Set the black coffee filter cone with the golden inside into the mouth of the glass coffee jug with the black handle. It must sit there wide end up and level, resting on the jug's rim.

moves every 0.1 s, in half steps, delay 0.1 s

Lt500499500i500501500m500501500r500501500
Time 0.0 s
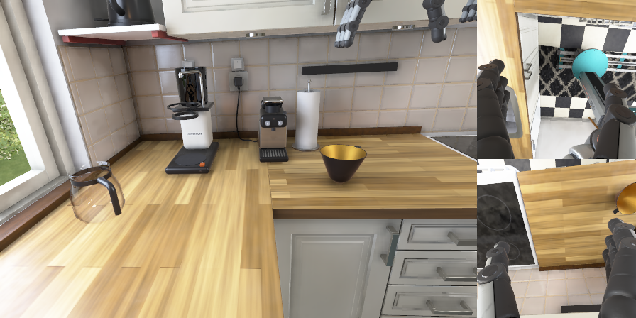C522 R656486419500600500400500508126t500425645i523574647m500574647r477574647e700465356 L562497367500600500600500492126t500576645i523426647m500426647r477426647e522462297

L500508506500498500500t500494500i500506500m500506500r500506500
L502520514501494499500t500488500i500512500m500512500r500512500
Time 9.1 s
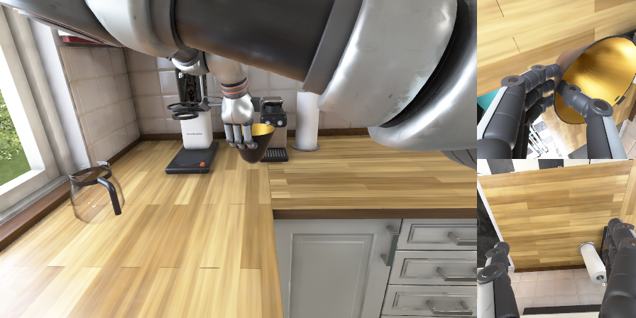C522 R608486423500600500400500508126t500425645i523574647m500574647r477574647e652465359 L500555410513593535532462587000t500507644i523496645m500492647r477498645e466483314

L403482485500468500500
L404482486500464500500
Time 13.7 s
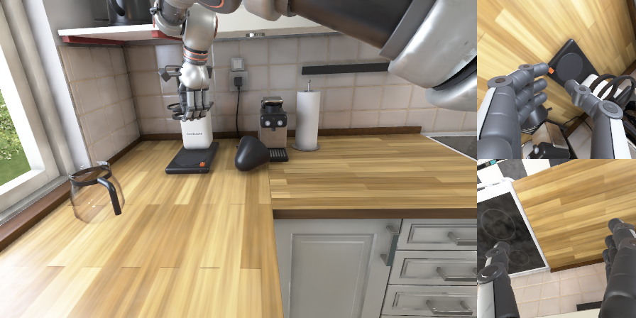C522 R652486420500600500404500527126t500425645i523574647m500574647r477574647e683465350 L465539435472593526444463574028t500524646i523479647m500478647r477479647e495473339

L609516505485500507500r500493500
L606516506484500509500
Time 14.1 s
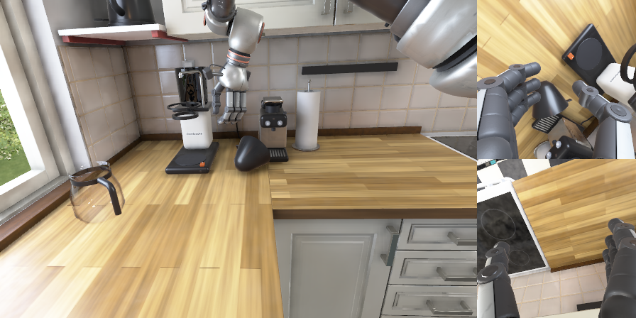C522 R652486420500600500404500527126t500425645i523574647m500574647r477574647e683465350 L489542436466593515446467578043t500531645i523471646m500470646r477471647e506463346

L604528519487502508500
L600534524487500508500e555508568
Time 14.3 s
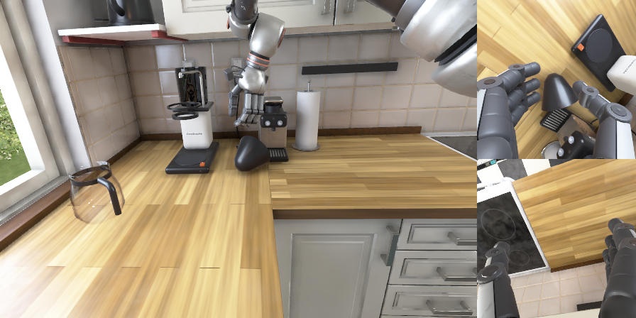C522 R652486420500600500404500527126t500425645i523574647m500574647r477574647e683465350 L500545438463592511448470580043t500531645i523471646m500470646r477470647e513459353

L594540534487500508500e539538574
L585548543488500506500e538552575
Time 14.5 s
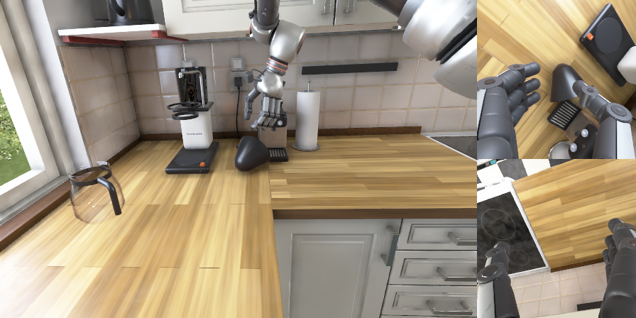C522 R652486420500600500404500527126t500425645i523574647m500574647r477574647e683466349 L512549440459591506449472581043t500531645i523470646m500470646r477470647e520460361

L577558547489500505500e544558577
L566564549492500504500e549560573
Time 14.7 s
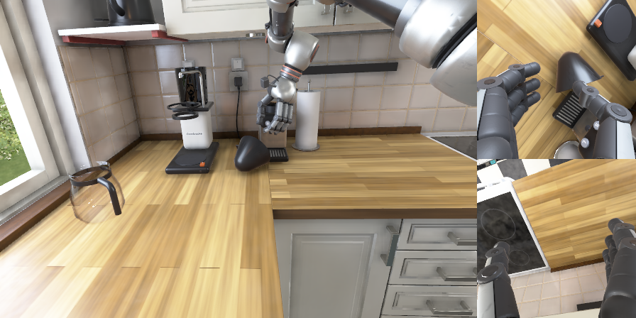C522 R652486420500600500404500527126t500425645i523574647m500574647r477574647e683466349 L521555445457590501450474583043t500531645i523470646m500470646r477470647e524465370

L547572545e545558561
L527574541e537556548
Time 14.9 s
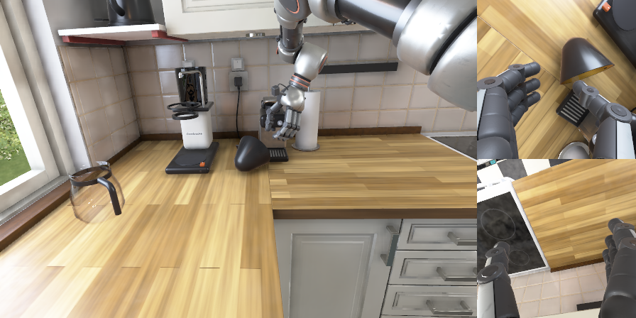C522 R652486421500600500404500527126t500425645i523574647m500574647r477574647e684465350 L528562451455589499450476583043t500531645i523470646m500470646r477470647e530472378

L509560533
L498538520
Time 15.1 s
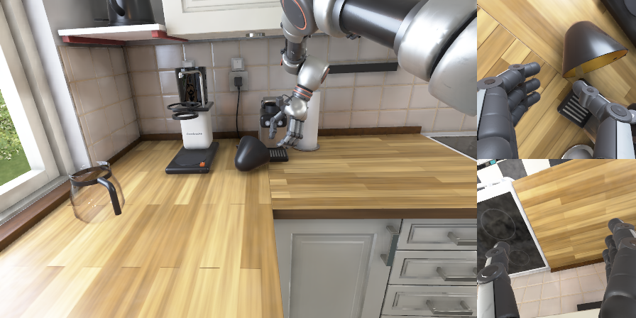C522 R652486420500600500404500527126t500425645i523574647m500574647r477574647e683466350 L530570455455589498450476583043t500531645i523470646m500470646r477470647e535479384

L496518509
hold
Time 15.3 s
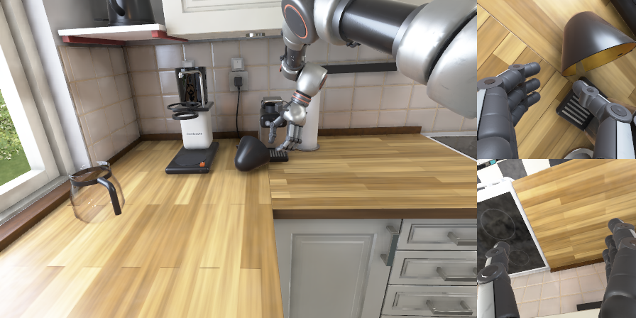C522 R652486421500600500404500527126t500425645i523574647m500574647r477574647e683465349 L530574457455589499450476583043t500531645i523470646m500470646r477470647e536482386

hold
hold
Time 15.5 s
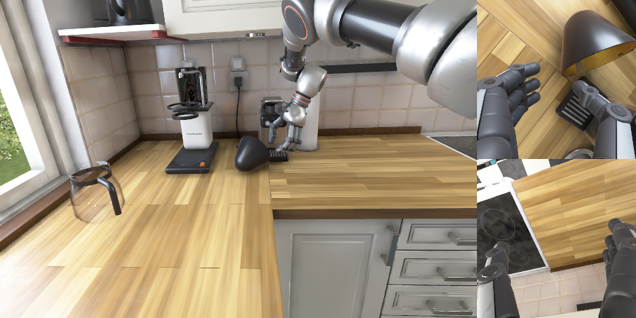C522 R652486420500600500404500527126t500425645i523574647m500574647r477574647e683465350 L530574457455590499450476583043t500531645i523470646m500470646r477470647e537483387

L490508500500502500500t500497500i500502500m500503500r500503500
L479516502t500491500i500508500m500508500r500509500
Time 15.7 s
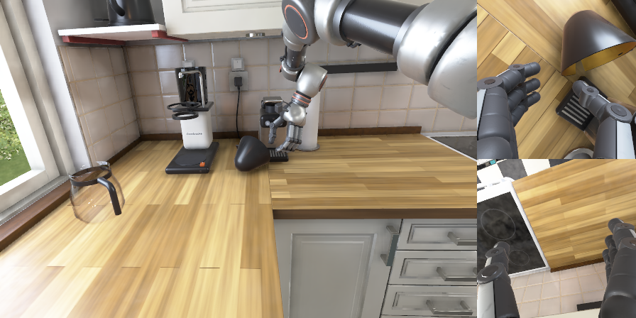C522 R652486420500600500404500527126t500425645i523574647m500574647r477574647e683465350 L530574457455590500450476583043t500531645i523470646m500470646r477470647e536483386

L472522502500502500500t500488500i500512500m500512500r500512500
L469526503t500488500i500512500m500512500r500512500
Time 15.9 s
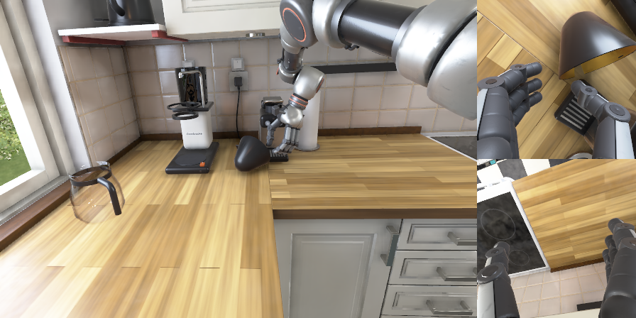C522 R652486420500600500404500527126t500425645i523574647m500574647r477574647e683465350 L527576457455590500451476584035t500527645i523474646m500474647r477475647e536484386

L470530501500502500500t500497499i500501500m500501500r500502500
L473532500t500491497i500504499m500504499r500505499
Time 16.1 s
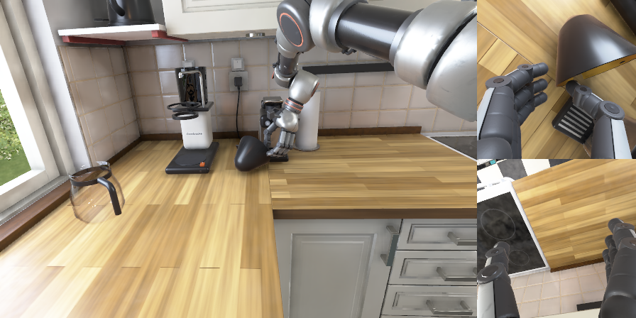C522 R652486420500600500404500527126t500425645i523574647m500574647r477574647e683465350 L523580457455589500451476584021t500521645i523482646m500482647r477482647e534486387

L477528498t500497500i500503500m500503500r500503500
L484520499t500493498i500504499m500505499r500505499
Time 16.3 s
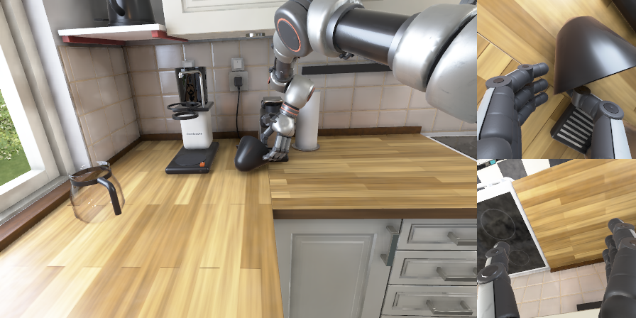C522 R652486420500600500404500527126t500425645i523574647m500574647r477574647e683465350 L520583457455589500452476584019t500518644i523481646m500481646r477483646e533488387

L490516498t500489496i500506498m500507498r500506498
L492514497t500501500i500499500m500500501r500501500
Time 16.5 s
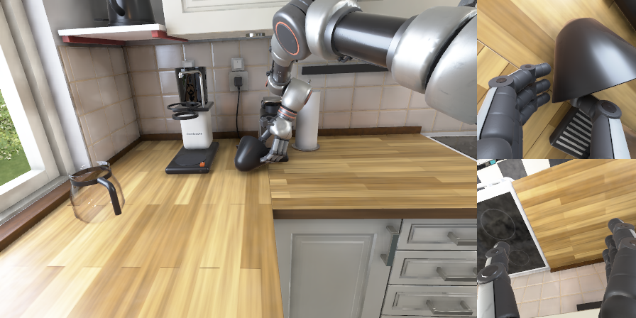C522 R652486420500600500404500527126t500425645i523574647m500574647r477574647e683465350 L519585457455590500452476584013t500515644i523484646m500485646r477485646e532490387

L494508498t500497500i500502500m500502500r500503500
Lt500505503i500499502m500498501r500498501
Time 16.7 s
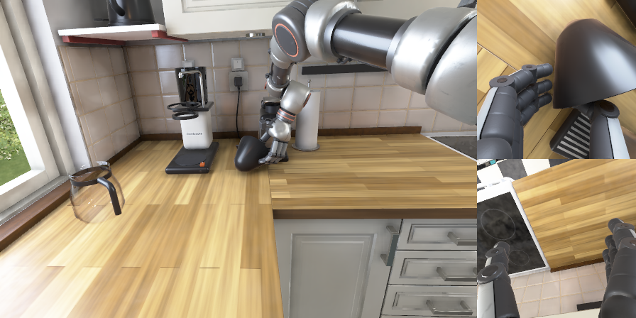C522 R652486420500600500404500527126t500425645i523574647m500574647r477574647e683465350 L518587457455589500452476584008t500512642i523485645m500486646r477487646e532491387

Lt500500501i500500501m500501500r500501500
Lt500501502i500501501m500502501r500501501
Lt500497501i500505500m500504500r500504500
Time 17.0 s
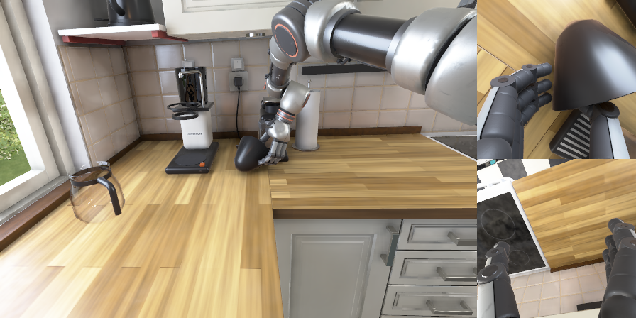C522 R652486420500600500404500527126t500425645i523574647m500574647r477574647e683465350 L518587457455589500452476584010t500514644i523485647m500486646r477487646e532491387

Lm500505500
Lt500495500i500505500m500505500r500505500
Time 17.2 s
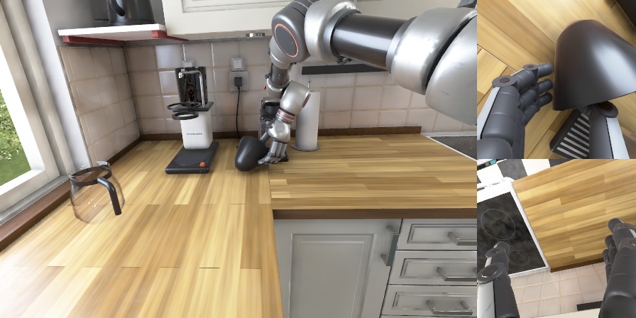C522 R652486420500600500404500527126t500425645i523574647m500574647r477574647e683465350 L518587457455589500452476584007t500513645i523487647m500488647r477489646e532491387

Lt500495500i500505500m500505500r500504500
Lt500495500i500505500m500505500r500504500
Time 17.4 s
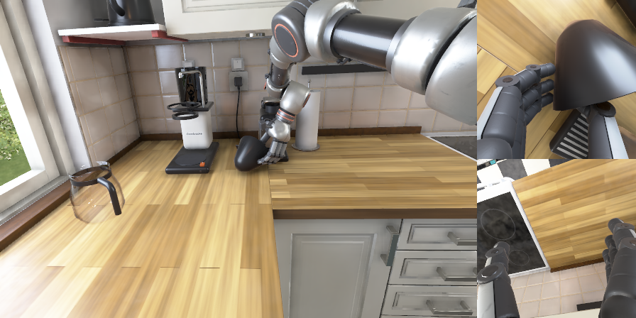C522 R652486420500600500404500527126t500425645i523574647m500574647r477574647e683465350 L518587457455589500452476584002t500511645i523490647m500491647r477491646e532491387

Lt500499500i500501500m500501500r500500499
Lt500493497i500503498m500504498r500503499
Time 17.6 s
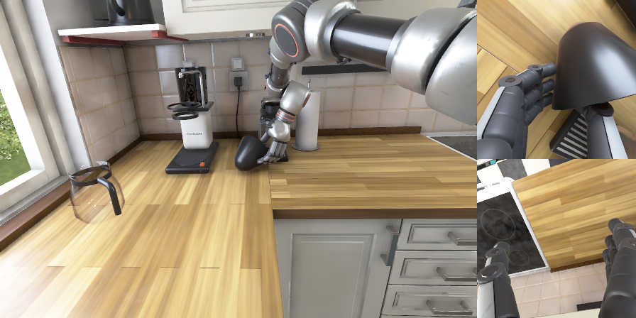C522 R652486420500600500404500527126t500425645i523574647m500574647r477574647e683465350 L518587457455589500452476584000t500510646i523492647m500492647r477493647e532491387

Lt500486492i500506496m500507496r500506497
Lt500482489i500509495m500510495r500509496
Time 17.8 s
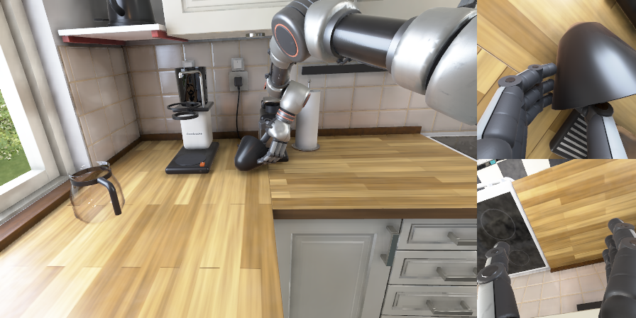C522 R652486420500600500404500527126t500425645i523574647m500574647r477574647e683465350 L518587457455589500452476584000t500509645i523492647m500492647r477493646e532491387

L500498500t500483490i500509496
L501490496m500511495
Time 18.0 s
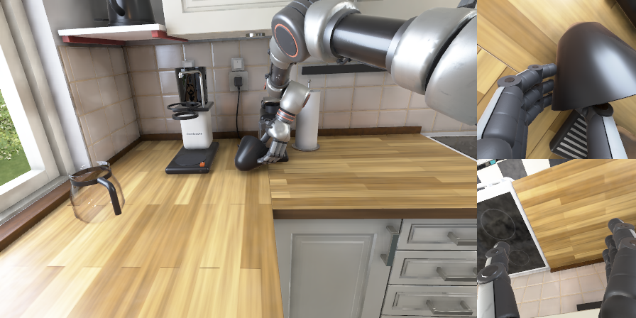C522 R652486420500600500404500527126t500425645i523574647m500574647r477574647e683465350 L518587457455589500452476584000t500508644i523492646m500492646r477494646e532491387

L501482491t500484492
L501466481505498496500r500508497
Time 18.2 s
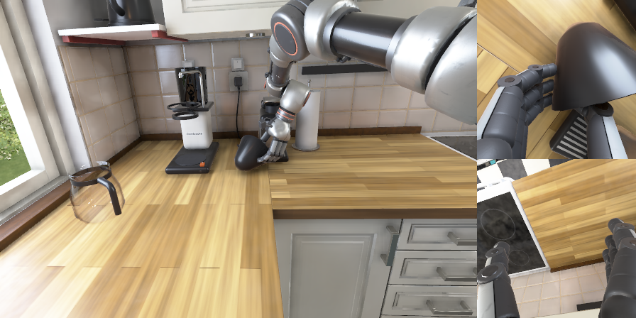C522 R652486421500600500404500527126t500425645i523574647m500574647r477574647e683465350 L518585456455590500452476584000t500508644i523492646m500493646r477494645e532490386

L498454474513496492500
L495454472521496488500
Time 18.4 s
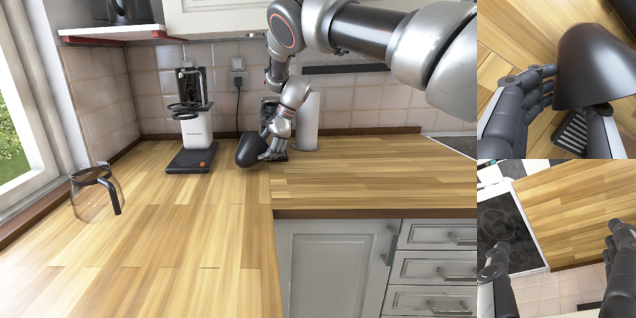C522 R652486421500600500404500527126t500425645i523574647m500574647r477574647e683465349 L518581454457590503450474583000t500508644i523492646m500493646r477494646e529486384

L492460473526494484500
L490468476528494481500e425480430
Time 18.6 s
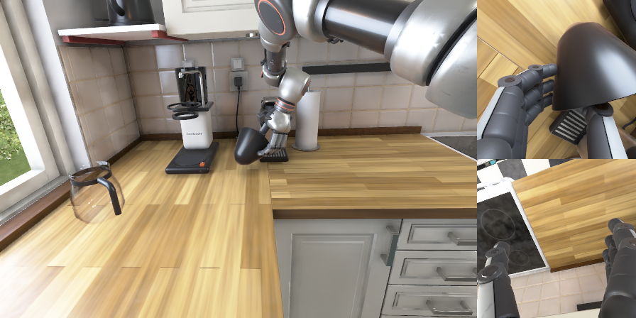C522 R652486420500600500404500527126t500425645i523574647m500574647r477574647e683466350 L517576451462592511448469579000t500508644i523492646m500493646r477494646e523481378

L487474476528494481500
L487476476528492481500
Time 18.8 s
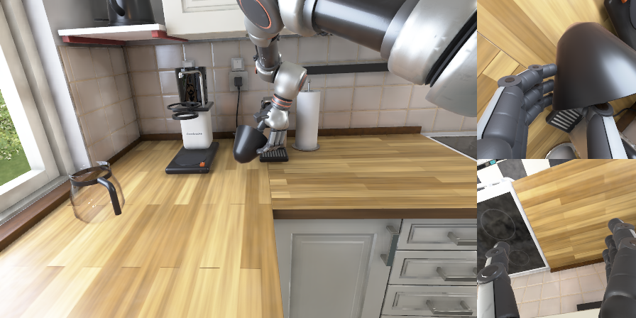C522 R652486420500600500404500527126t500425645i523574647m500574647r477574647e684465350 L516573449469593520443465574000t500508644i523492646m500493646r477494646e515478370

L486478478525494481500
L484480477525494481500
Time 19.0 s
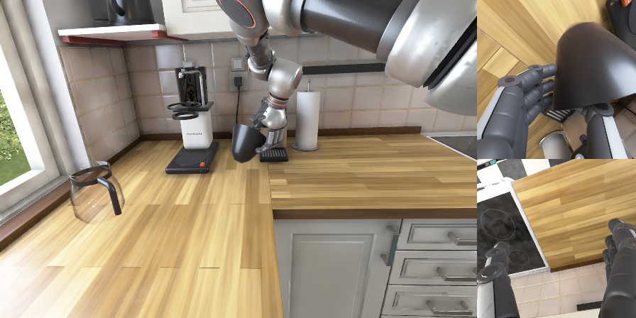C522 R652486420500600500404500527126t500425645i523574647m500574647r477574647e684465350 L515570446475592530438461569000t500508644i523492646m500493646r477495646e507478362

L483482476527492482500
L482484477530492482500
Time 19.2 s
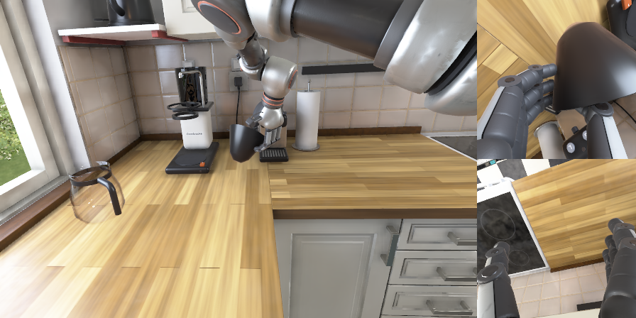C522 R652486420500600500404500527126t500425645i523574647m500574647r477574647e684465350 L513568444481590538434459563000t500508644i523492646m500493646r477495646e499480353

L485486480528494481500
L488484479527494482500
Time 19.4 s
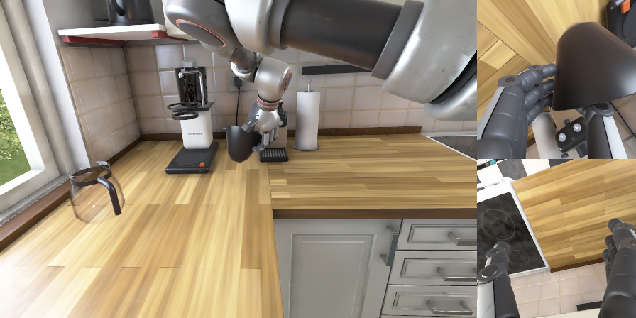C522 R652486420500600500404500527126t500425645i523574647m500574647r477574647e684465350 L512566441487587548429458556000t500508644i523492646m500493646r477495646e492484344

L485482480529494483500
L483482476530494482500
